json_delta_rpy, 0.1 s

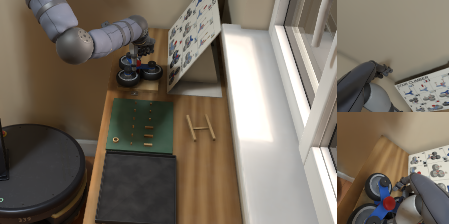R 439 -157 836, 0 0 -100, 42 91 0, 47, tips 15 5 124, 15 89 126, 7 44 73, -10 40 64, -22 40 57. L 610 -23 1313, 0 0 -100, -100 0 0, 96, tips 15 12 123, 21 -106 124, 4 -106 125, -13 -107 122, -28 -104 102. Camera 111 -1605 1815, 24 74 -63, 97 -24 8

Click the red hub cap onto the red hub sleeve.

{"right": {"position": {"x": 0.3, "y": -0.2, "z": 1.9}, "grip": 0.49, "ring": {"ring_x": 0.0, "ring_y": -0.1, "ring_z": 1.4}}}
